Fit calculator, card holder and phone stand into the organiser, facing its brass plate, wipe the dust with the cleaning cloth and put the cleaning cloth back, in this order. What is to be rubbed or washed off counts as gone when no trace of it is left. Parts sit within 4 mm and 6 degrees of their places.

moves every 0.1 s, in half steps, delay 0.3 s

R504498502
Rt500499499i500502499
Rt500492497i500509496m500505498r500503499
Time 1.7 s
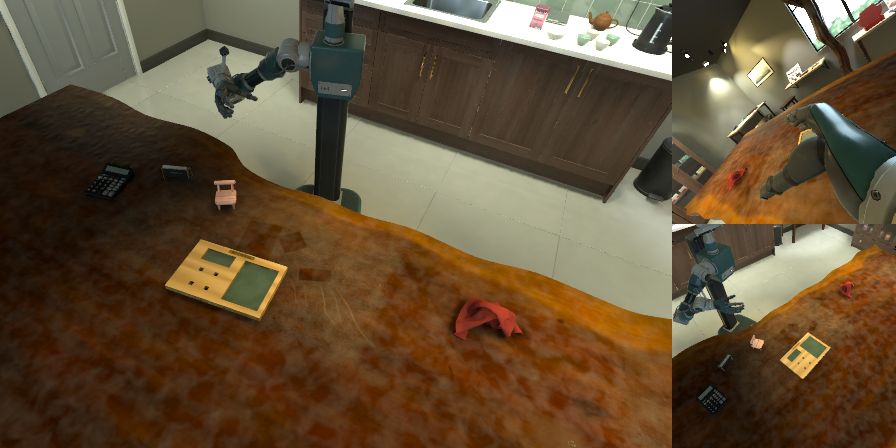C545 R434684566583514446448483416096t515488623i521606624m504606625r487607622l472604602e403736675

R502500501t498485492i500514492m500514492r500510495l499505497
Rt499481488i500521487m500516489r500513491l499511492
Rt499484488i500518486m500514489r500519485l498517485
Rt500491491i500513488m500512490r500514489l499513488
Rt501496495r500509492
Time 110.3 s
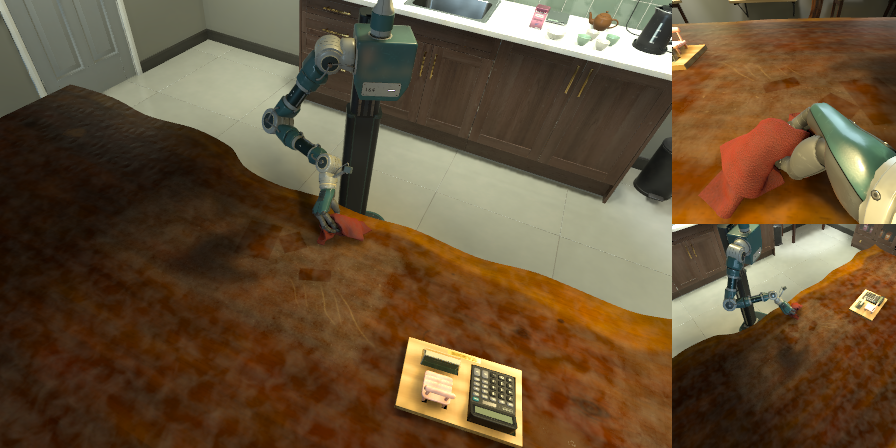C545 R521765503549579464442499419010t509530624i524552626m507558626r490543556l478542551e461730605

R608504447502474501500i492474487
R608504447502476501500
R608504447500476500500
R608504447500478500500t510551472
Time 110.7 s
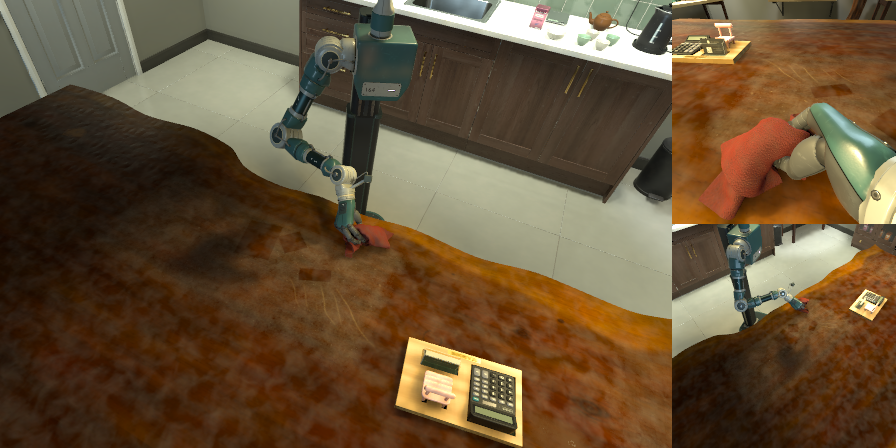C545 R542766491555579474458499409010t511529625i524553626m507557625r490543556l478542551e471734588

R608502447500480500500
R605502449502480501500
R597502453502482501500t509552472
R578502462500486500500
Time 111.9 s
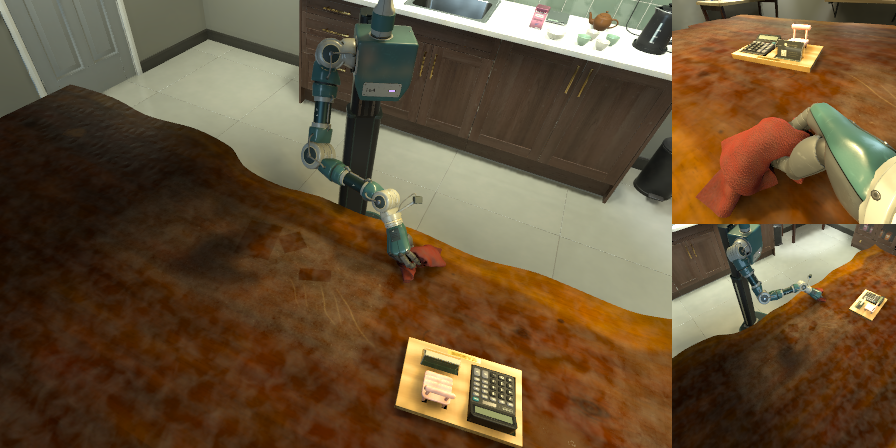C545 R581766472560579488481499402011t513528625i525552626m506555625r490543556l478542551e499731561

Re469474465
R501504503e465468461
Re467466460
R499506502e471466461
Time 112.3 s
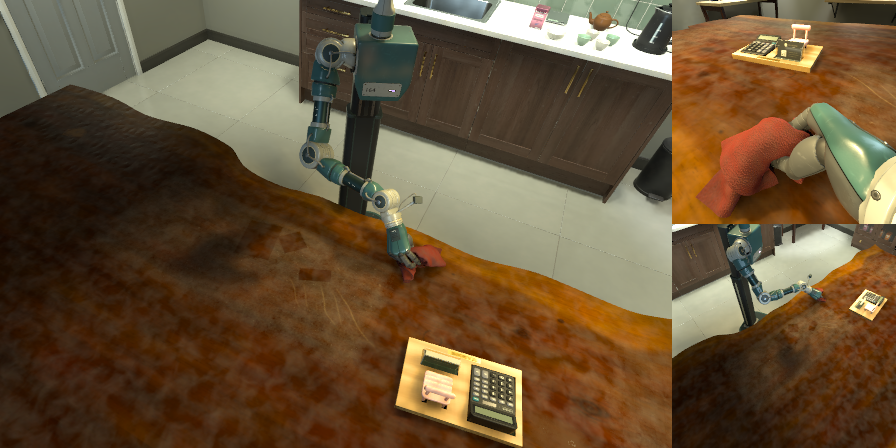C545 R581766472560579487481499402011t513528625i525552626m506555625r490543556l478542551e496728558

Re481476472
hold
hold
hold
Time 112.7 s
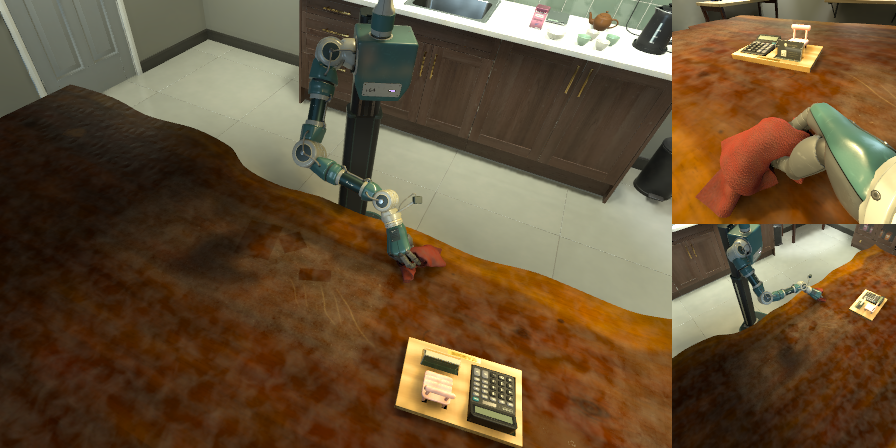C545 R581766471560579487481499402011t514528625i525552626m507555625r490543556l478542551e491722552

R499504502
R491504485502502501500
R479504467502506501500
R457504464503512499500
R433504478503516499500
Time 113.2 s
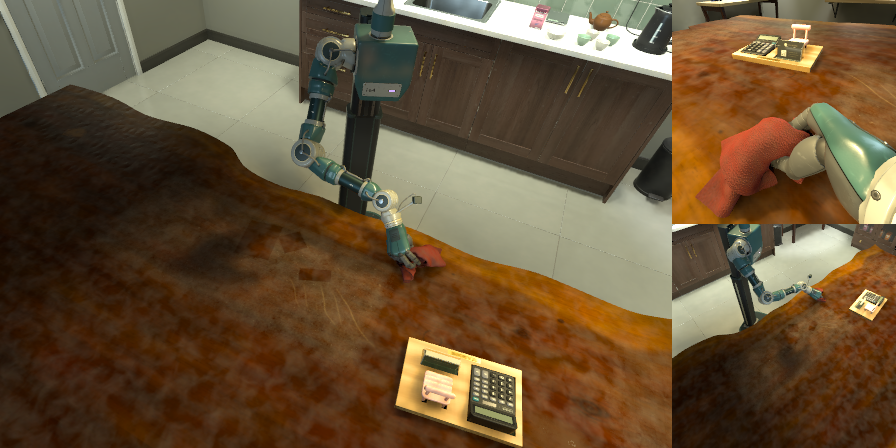C545 R581766471560579487480499402011t514528625i525552626m507555625r490543556l478542551e491722551

R411504509502516501500
R399504537502516501500
R396506553502516501500
R397506558502518501500
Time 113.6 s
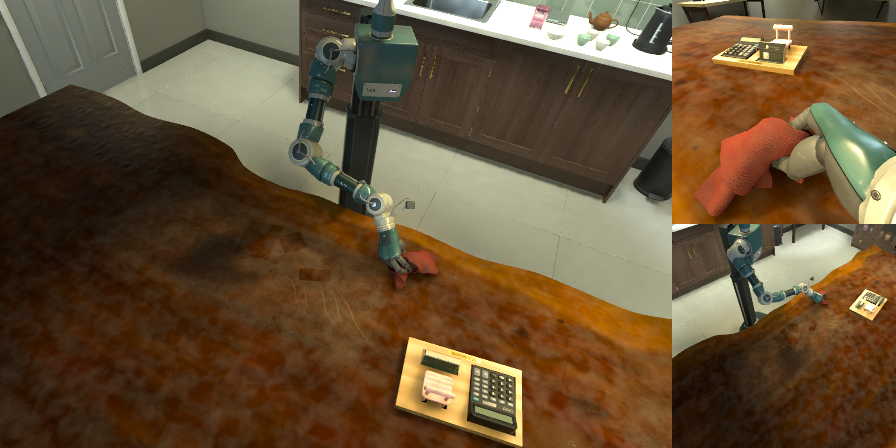C545 R569766466559579482471500404011t512528625i525552626m507555625r490543556l478542551e485722553

R397504558502520501500
R395504557502522501500
R396506555500522500500
R396506555500522500500
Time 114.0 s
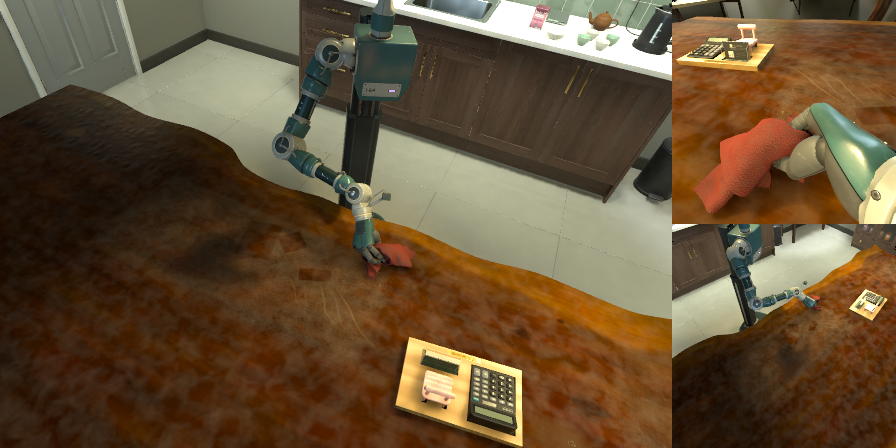C545 R548765476556579475459501409011t511528625i525553626m507556626r490543556l478542551e470725567

R397504558502524501500
R395504557502528501500m497475485
R397504558500530500500
R396506555500530500500
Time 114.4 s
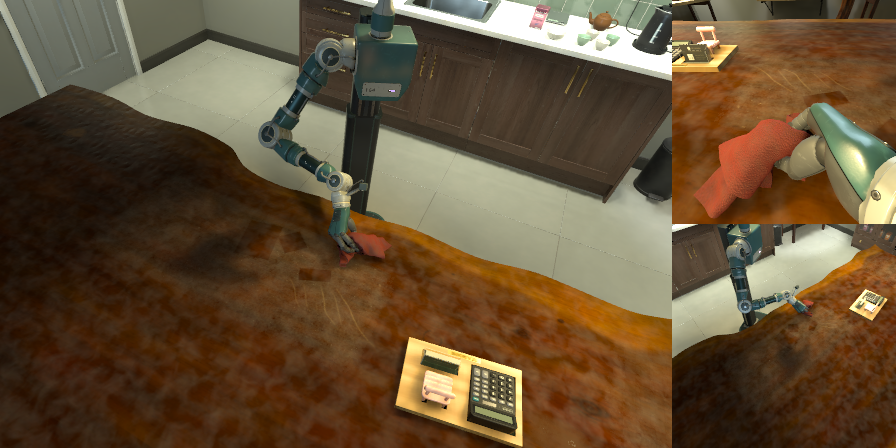C545 R526765487551579467445501416010t509529625i525553626m507557626r490543556l478542551e457723582

R397504556500532500500
R396504555502534501500
R397504558502536501500
R395504557499536502500
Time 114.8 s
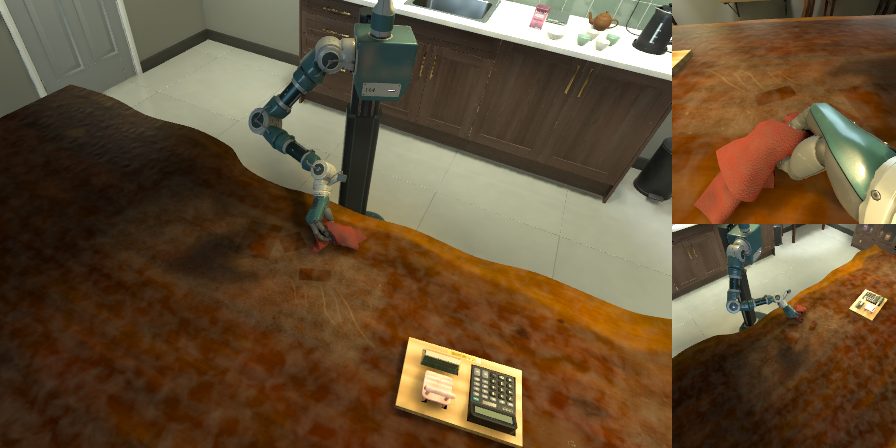C545 R505765497544579457430501429010t507530624i525552626m508557626r490543556l478542551e447719597

R397504556499538502500
R397504556499538502500
R397504556499540502500t516549474
R397504556501542503500
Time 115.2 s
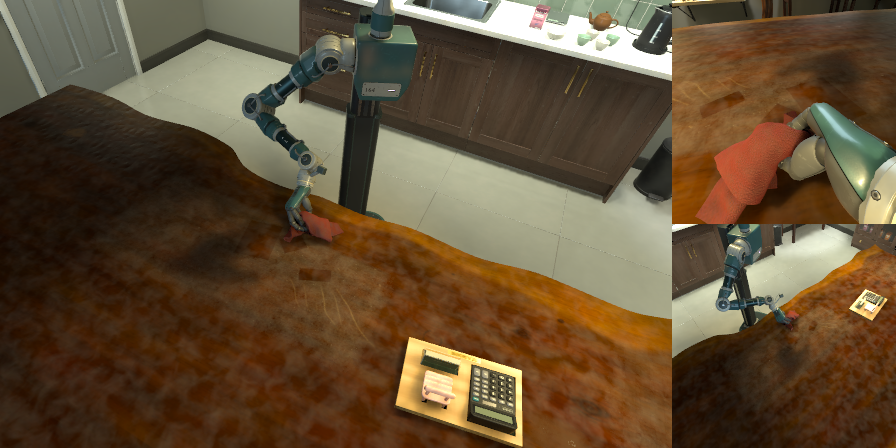C545 R484765508533579448415501447008t505532623i525552626m508558627r490543556l478542551e441712610

R396504555502542501500
R396504553500542500500
R396506553499542502500
R398504554501542503500m496472483
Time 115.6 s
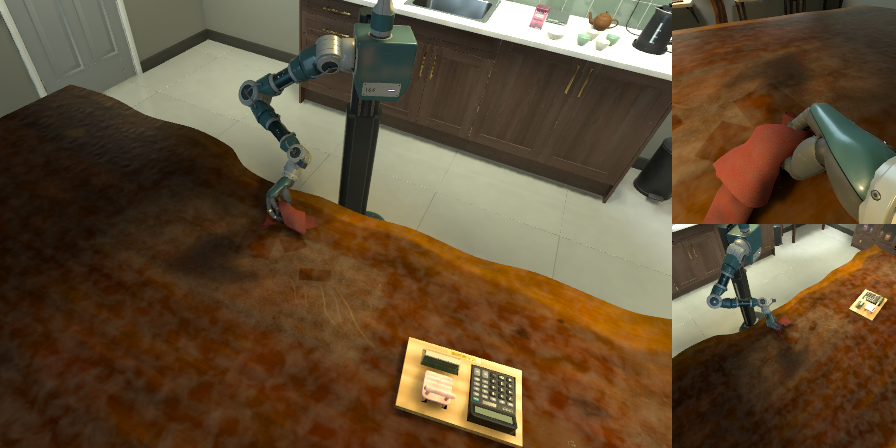C545 R466764517520579442405500468007t503533623i525552626m508559627r490543556l478542551e438707618

R397504556501540503500
R397504556501540503500t520546476i491475487
R396506555499540502500
R396506553499540502500
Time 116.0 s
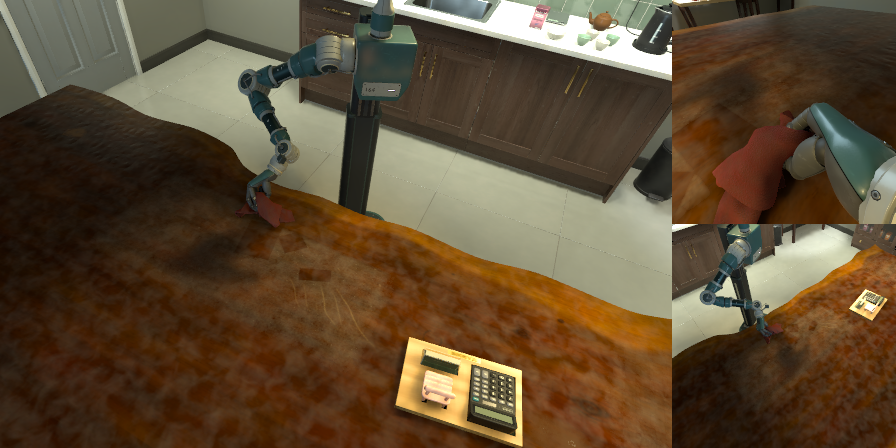C545 R445764527504580439400501495005t500535622i525551626m508560628r490543556l478542551e436701627

R396506553501538503500
R396504555501534503500
R396504555501532503500m496471483
R396504555501532503500t523544477
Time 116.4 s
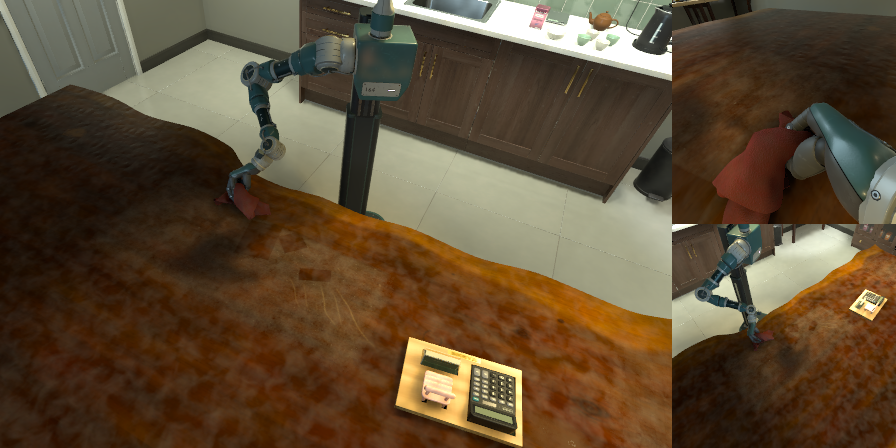C545 R421764539486579441403500523003t497536621i525550626m508560628r490543556l478542551e438698637

R396504553501532503500
R396504553501530503500
R396504553501528503500
R396504555501526503500
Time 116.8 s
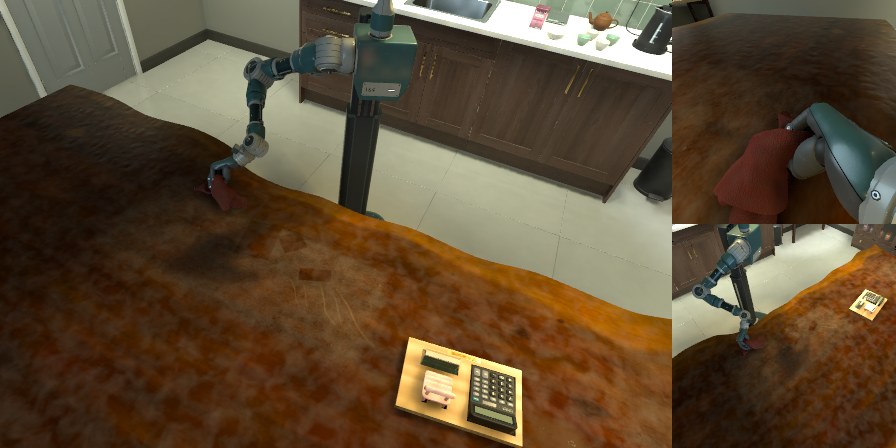C545 R400763550475579445409500542001t495538620i525549625m508560628r490543556l478542551e440697642

R396504555499524502500
R396504555501524503500
R394504554501522503500
R395504552501522503500
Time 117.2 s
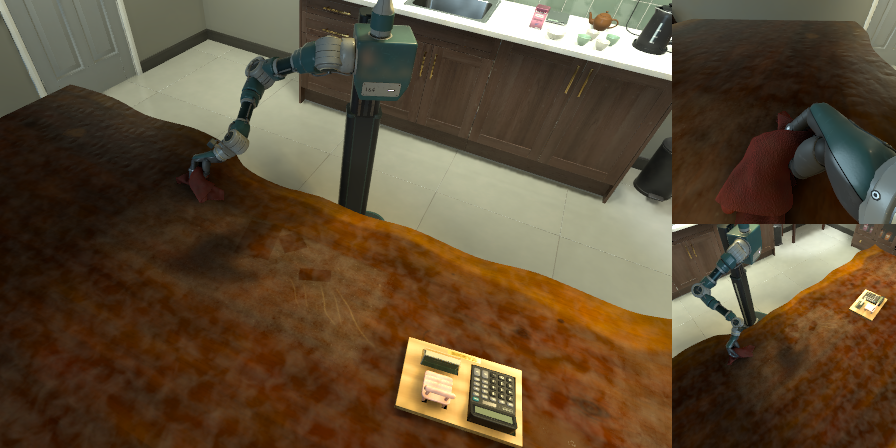C545 R379763560466579450417500556000t494539619i524548625m508560628r490543556l478542551e441697643

R402504551501520503500t526541479
R410502546501518503500
R429502537499514502500
R451502529499510502500
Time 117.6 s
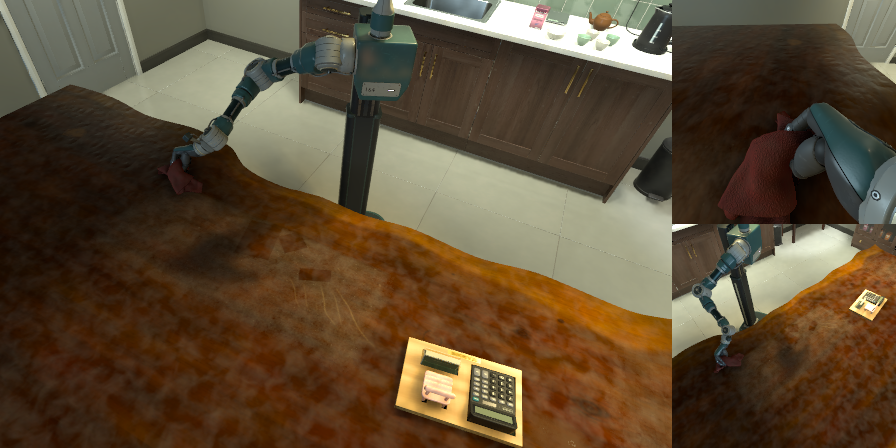C545 R358763570459579455426500567000t493540619i524548625m508560628r490543556l478542551e439697640

R475502518m495470482
hold
Rm495470482
hold
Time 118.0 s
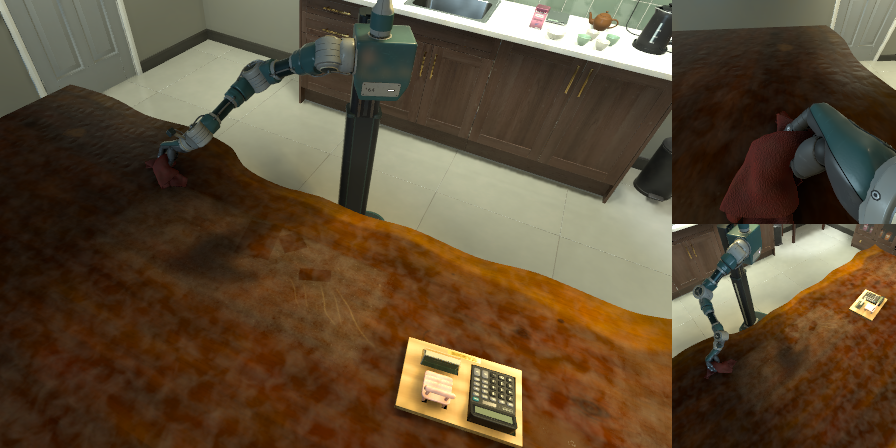C545 R347763576457579457430500571000t492541618i524547625m509560628r490543556l478542551e438697637

hold
R497504492
R485504474501498503500
R485502450499492502500
R496502429499488502500
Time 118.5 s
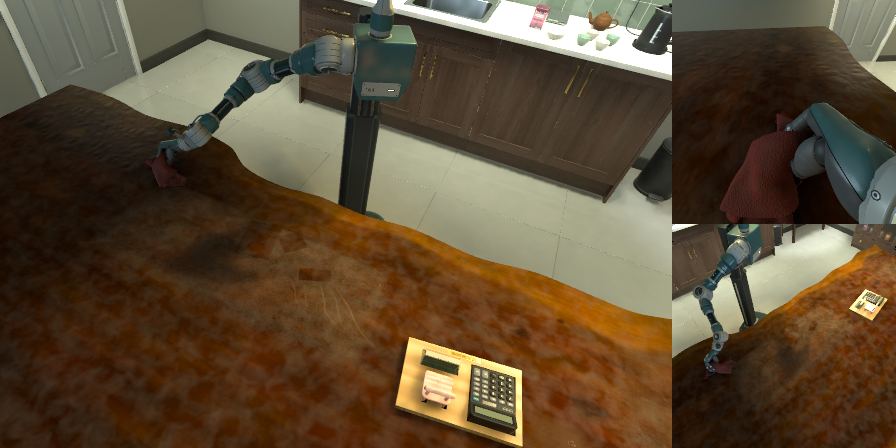C545 R347763576456579457430500571000t492541618i524547625m509560628r490543556l478542551e438697637

R527502422499484502500
R565502430499484502500
R597502442499484502500
R609502445500484500500
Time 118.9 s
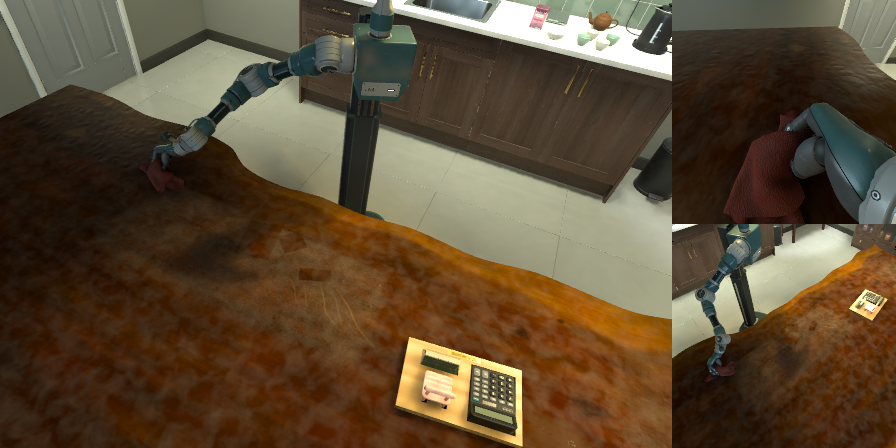C545 R346763564459579454425499566000t493541619i524548625m509560628r490543556l478542551e436699629

R609504445498482499500t526541479
R607504444498478499500
R609504445497478501500
R609504445500476500500
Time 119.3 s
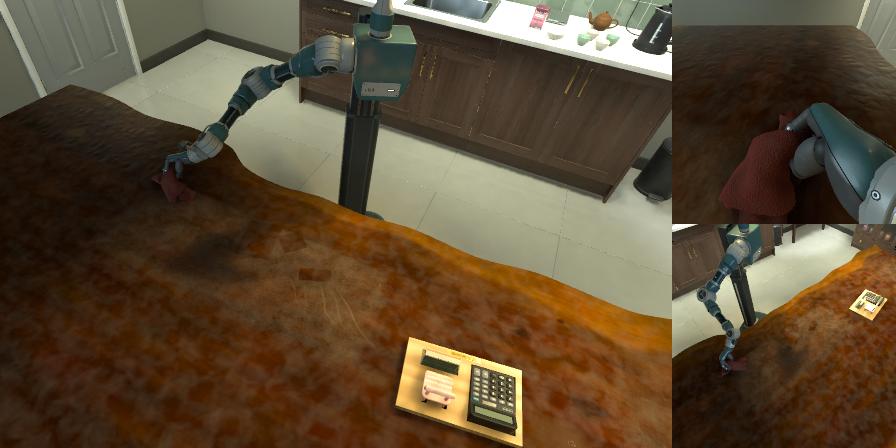C545 R366763552465579450418499557000t494540619i524548625m509560628r490543556l478542551e440703633

R609504445500476500500
R609506445500474500500
R609504445498472499500
R609504445498470499500
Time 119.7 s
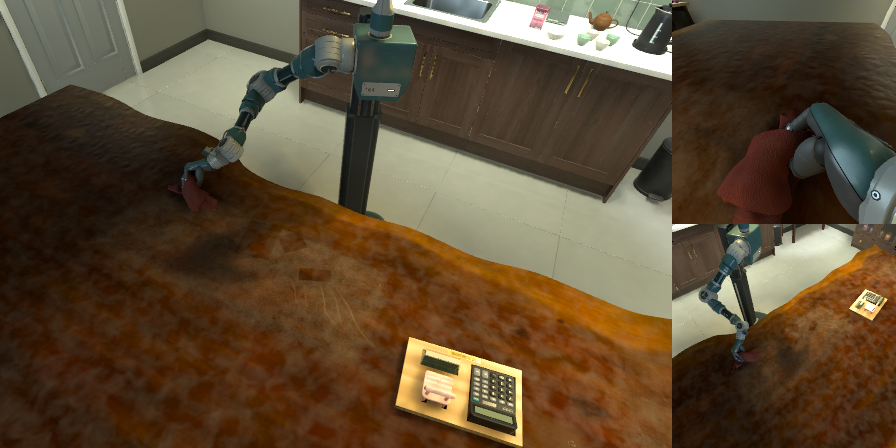C545 R386763542472579445410499544000t495539620i525548625m509560628r490543556l478542551e444708634

R608504447500470500500
R609504445500470500500i491477487
R607504444500468500500t524544477
R607504444498466499500
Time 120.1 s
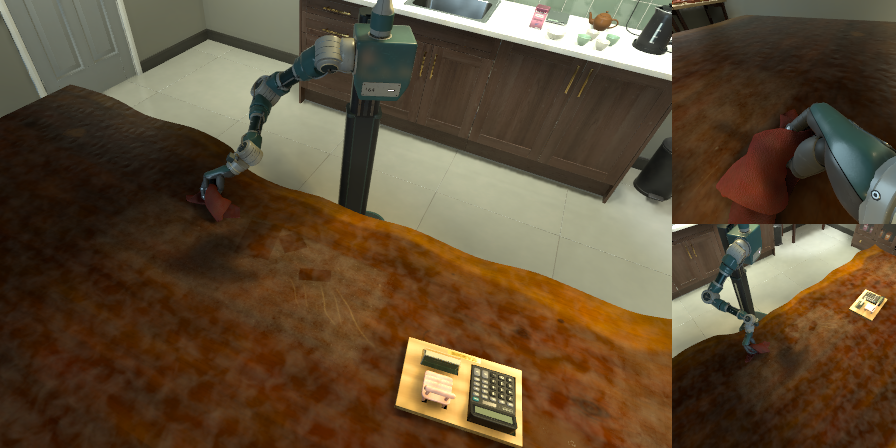C545 R405763532481579441404499529001t496538620i525548625m509560628r490543556l478542551e446711634

R606504446499466497500
R608504447501464498500
R609504445500464500500
R607504444500464500500
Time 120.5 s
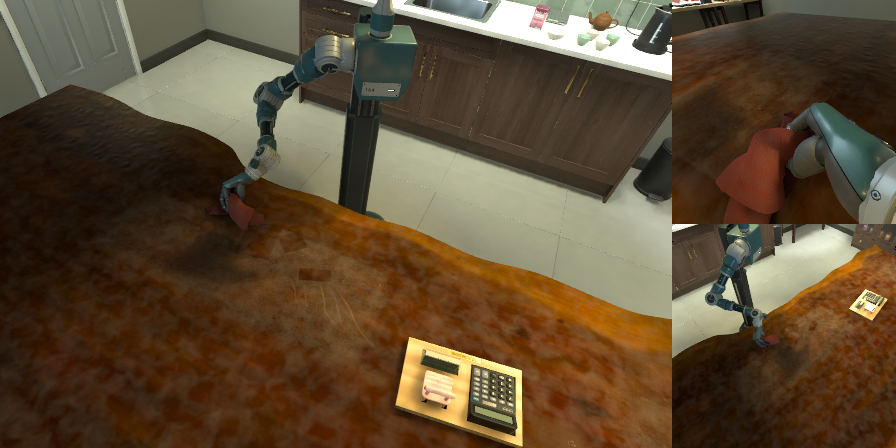C545 R426764521493579439400499509003t497537621i524549625m508560628r490543556l478542551e449715630

R607504444499462497500
R609504445501462498500t522546475
R609504445500462500500
R609502445500462500500
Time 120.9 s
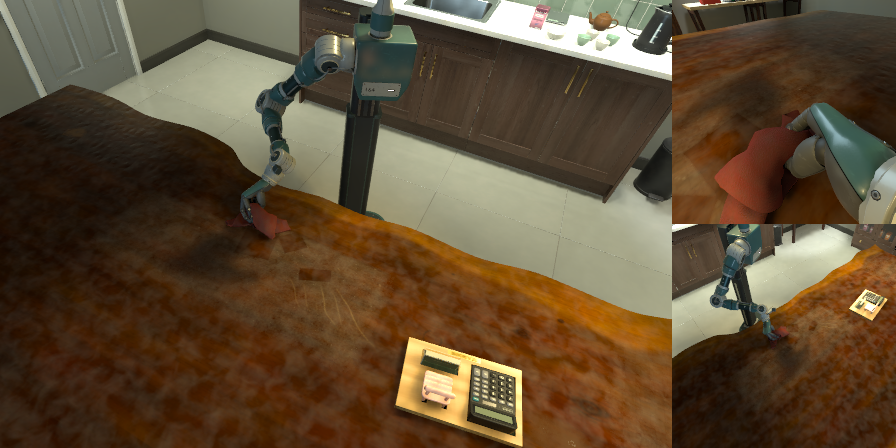C545 R449764509510579440401499483004t498535622i524549625m508560628r490543556l478542551e452721622

R607504444501462498500
R607504444501464498500
R607504444500464500500
R609504445500464500500
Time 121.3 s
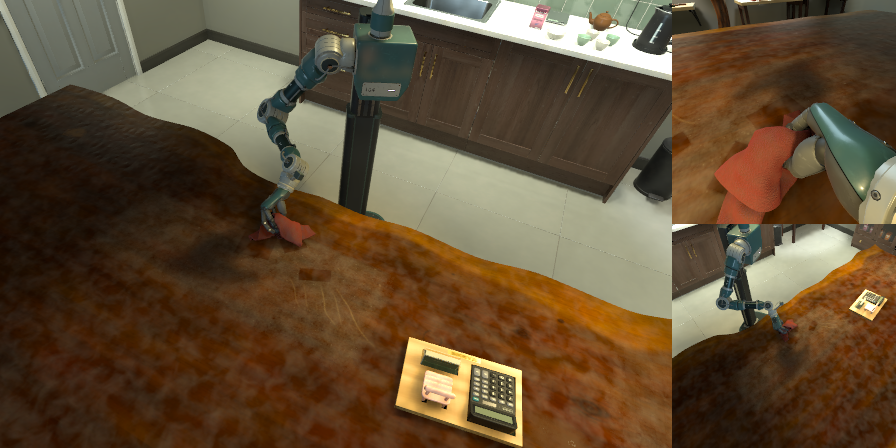C545 R471764498524579444408499460005t500535623i525549625m508559628r490543556l478542551e455725613

R609504445501466498500
R608502447501466498500
R609502445500468500500
R609504445500468500500
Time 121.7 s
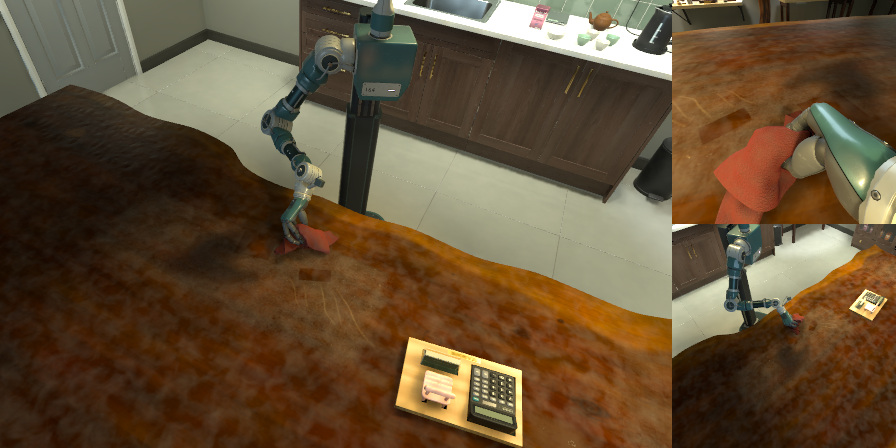C545 R489765488534579450418499442005t501534623i525549625m508559628r490543556l478542551e458728604

R611504445500470500500t519549473
R608502447500472500500
R608502447500472500500
R608502447500474500500
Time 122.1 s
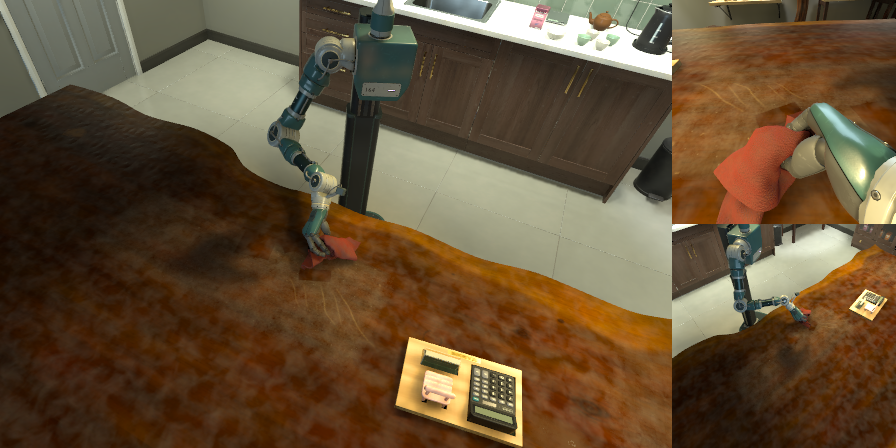C545 R513765476545579459433499426006t502533623i525550625m508559627r490543556l478542551e468732587

R608502447500476500500
R610502447500476500500
R608502447502476501500
R608502447502478501500
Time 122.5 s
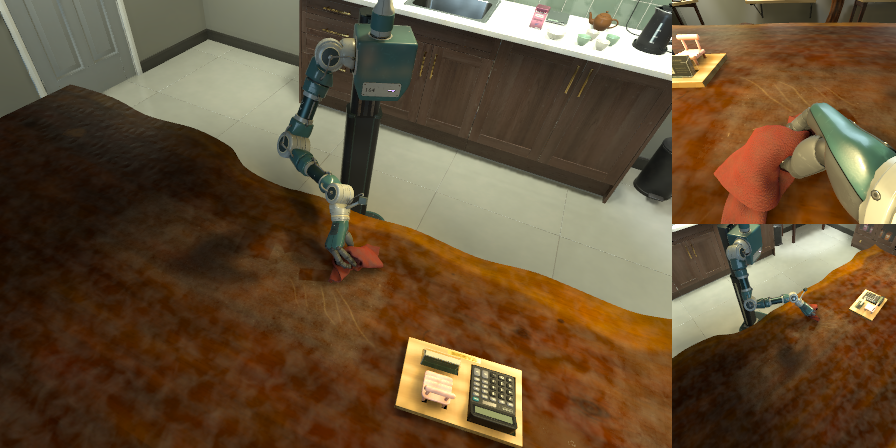C545 R534765465551579467446500416007t504532624i525550626m507558627r490543556l478542551e480732573

R605502448500480500500
R599502451500482500500
R585502459499484502500
R564502469499488502500
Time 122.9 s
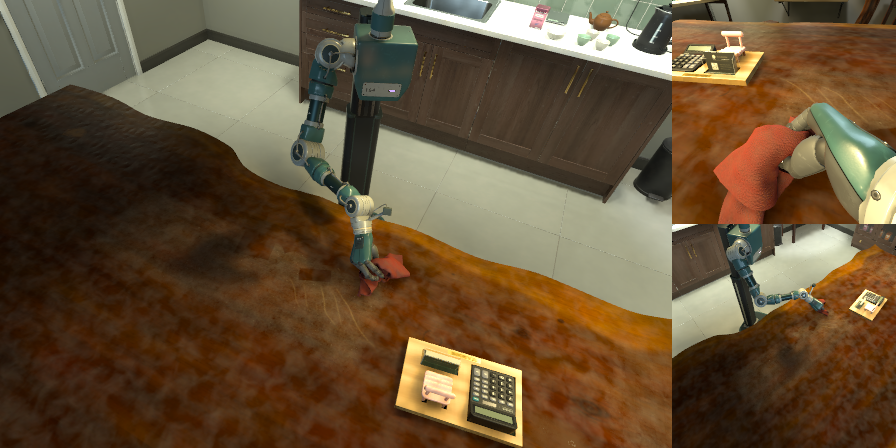C545 R555765454556579475458500409007t504531624i525550626m507558627r490543556l478542551e494728559

R542502483500492500500
R520502494
hold
hold
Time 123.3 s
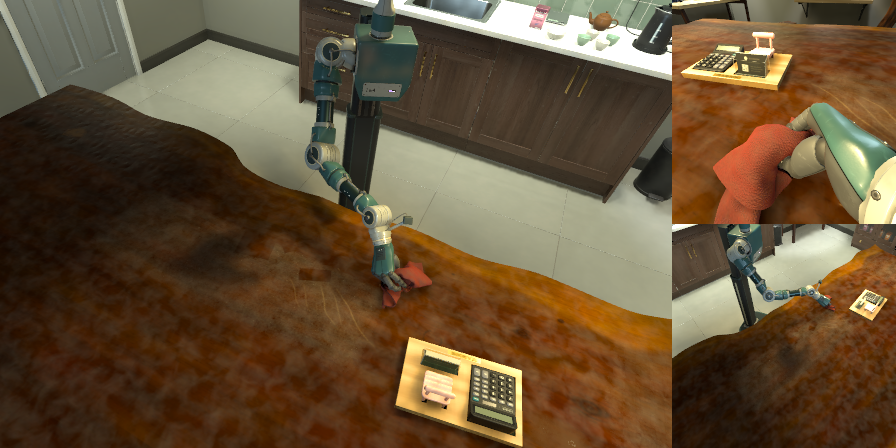C545 R567766447557579479465500406008t505531624i525550626m507557627r490543556l478542551e503724551

hold
R502502501
R496502485500500500500
R484502467500504500500
R459502465500510500500m497473484
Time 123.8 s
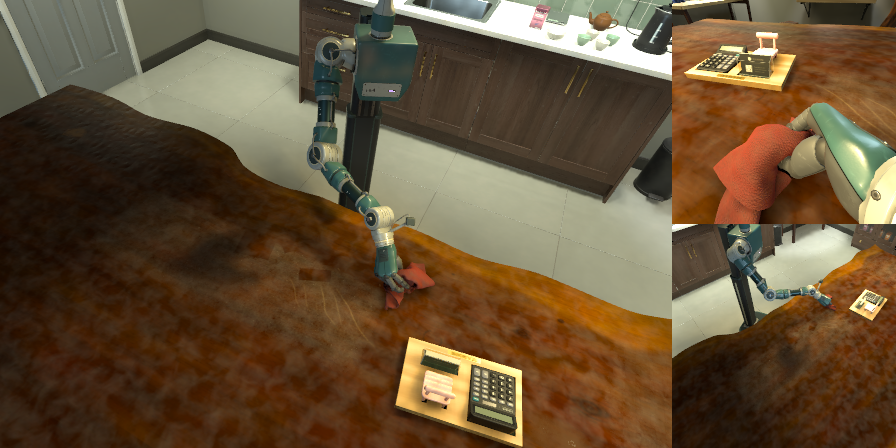C545 R569766447557579479466500406008t505531624i525550626m507557627r490543556l478542551e505723550

R435504479500514500500
R411504509500516500500
R401504538502516501500
R396506555502516501500
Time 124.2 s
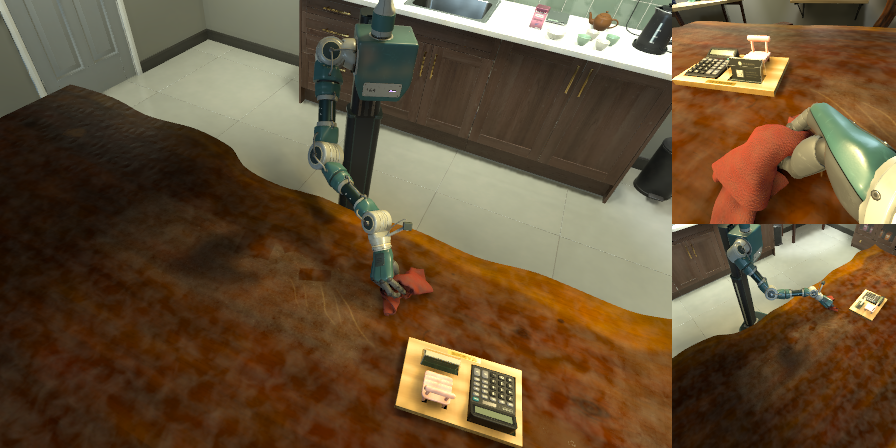C545 R561766441556579475460500409008t505531624i525550626m507557627r490543556l478542551e504721548

R397506558500516500500
R397506556500518500500
R396506555500520500500
R396508555502520501500
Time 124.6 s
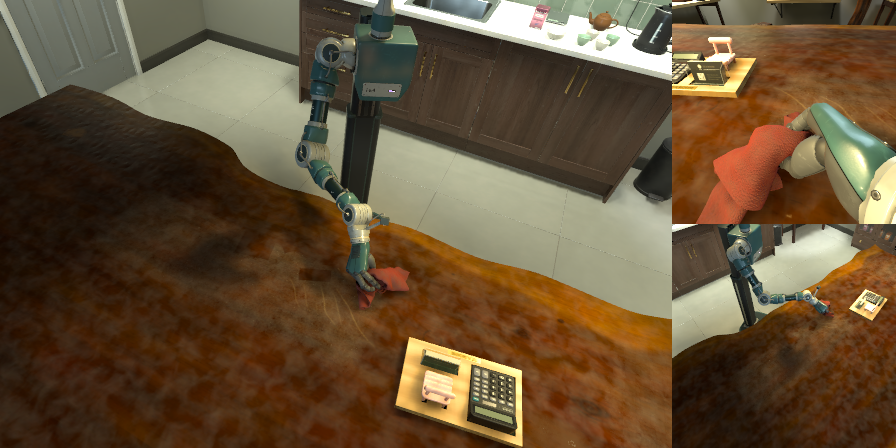C545 R543765448553579469450500413007t504531624i525550626m507558627r490543556l478542551e494727556

R395508557503520499500
R395506557502522501500
R395506557500524500500
R397506556500526500500
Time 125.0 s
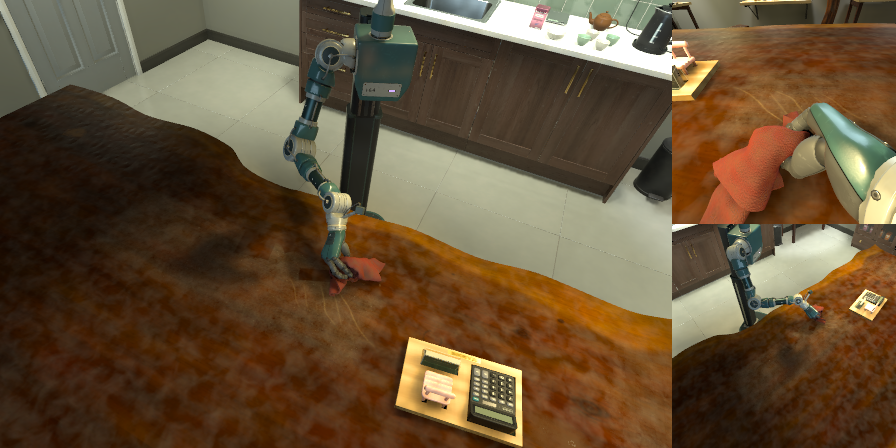C545 R520765459548579462438500422006t502532623i525550626m507558627r490543556l478542551e479732573

R396506555502526501500
R396506555502528501500
R396506555500528500500
R395506557500528500500
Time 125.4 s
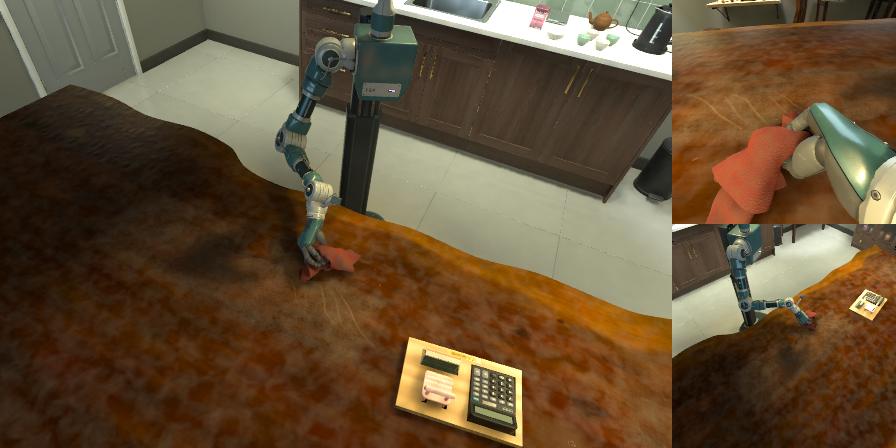C545 R499765470541579454426500433006t501533623i525550625m507558628r490543556l478542551e471733587

R395506557500530500500
R396506555502532501500
R397504556502532501500
R396504555501532503500t522547475
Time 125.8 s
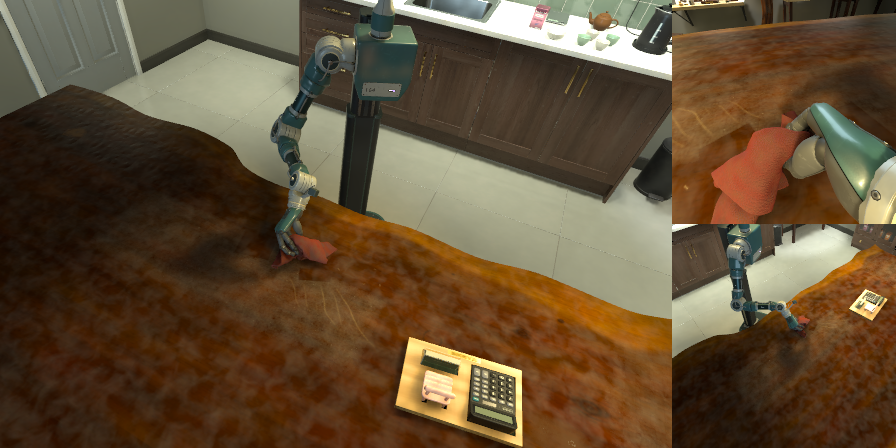C545 R480765479534579448416500446005t499534622i524549625m507559628r490543556l478542551e467733597

R396504555499532502500m496471482
R396506555500532500500
R397504556500532500500
R396504555500534500500
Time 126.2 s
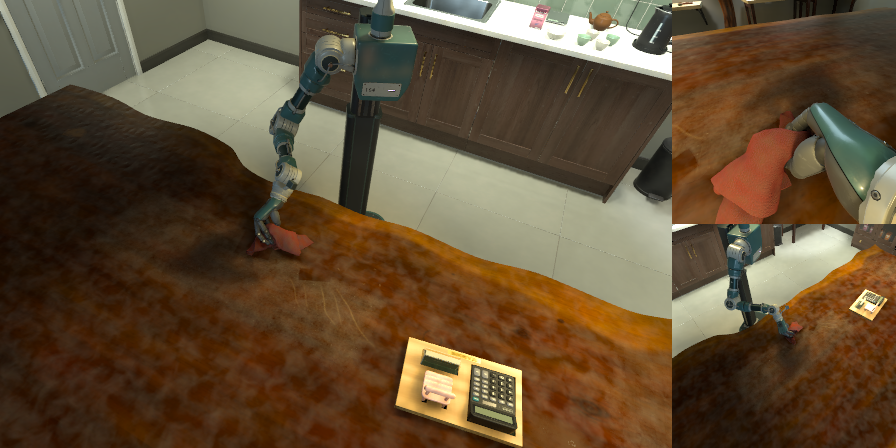C545 R456764491520579442406500467003t497536621i524549625m508559628r490543556l478542551e465732609

R396504553499534502500t523545476
R396506553499532502500
R398506554502532501500
R396504555502532501500
